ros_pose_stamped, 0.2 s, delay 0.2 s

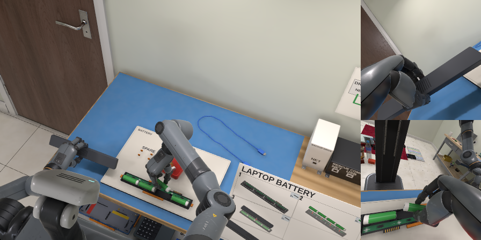R 509 7 75, -12 -16 -98, -78 63 0, 5, tips 16 31 124, 25 59 125, 6 45 63, -14 43 57. L 515 342 76, 71 -3 -71, -71 1 -71, 33, tips 17 -22 123, 26 -72 125, 6 -72 125, -14 -42 57. Base. Camera -197 -337 1409, 59 23 -78, 38 -92 2
right_pose: {position: {x: 0.5093, y: 0.0070, z: 0.0755}, orientation: {x: 0.430, y: -0.897, z: 0.044, w: 0.089}}
right_gripper: {position: 0.0046}
right_thumb: {thumb_x: 0.0161, thumb_y: 0.0306, thumb_z: 0.1236}
right_index: {index_x: 0.0246, index_y: 0.0588, index_z: 0.1250}
right_middle: {middle_x: 0.0056, middle_y: 0.0448, middle_z: 0.0631}
right_ring: {ring_x: -0.0136, ring_y: 0.0428, ring_z: 0.0567}
left_pose: {position: {x: 0.5153, y: 0.3422, z: 0.0761}, orientation: {x: -0.644, y: 0.662, z: -0.279, w: 0.263}}
left_gripper: {position: 0.0334}
left_thumb: {thumb_x: 0.0168, thumb_y: -0.0224, thumb_z: 0.1234}
left_index: {index_x: 0.0258, index_y: -0.0722, index_z: 0.1245}
left_middle: {middle_x: 0.0056, middle_y: -0.0724, middle_z: 0.1247}
left_ring: {ring_x: -0.0135, ring_y: -0.0425, ring_z: 0.0566}
base: {forward: 0.0000, left: 0.0000, turn_left: 0.000}

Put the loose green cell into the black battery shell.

right_pose: {position: {x: 0.5039, y: 0.0022, z: 0.0523}, orientation: {x: 0.557, y: -0.824, z: 0.062, w: 0.083}}
right_gripper: {position: 0.0000}
right_thumb: {thumb_x: 0.0192, thumb_y: 0.0427, thumb_z: 0.1205}
right_index: {index_x: 0.0236, index_y: 0.0486, index_z: 0.1214}
right_middle: {middle_x: 0.0056, middle_y: 0.0448, middle_z: 0.0630}
right_ring: {ring_x: -0.0135, ring_y: 0.0429, ring_z: 0.0567}
left_pose: {position: {x: 0.5151, y: 0.3423, z: 0.0763}, orientation: {x: -0.644, y: 0.662, z: -0.280, w: 0.262}}
left_gripper: {position: 0.0189}
left_thumb: {thumb_x: 0.0223, thumb_y: -0.0610, thumb_z: 0.1076}
left_index: {index_x: 0.0238, index_y: -0.0513, index_z: 0.1186}
left_middle: {middle_x: 0.0056, middle_y: -0.0517, middle_z: 0.1167}
left_ring: {ring_x: -0.0133, ring_y: -0.0417, ring_z: 0.0571}
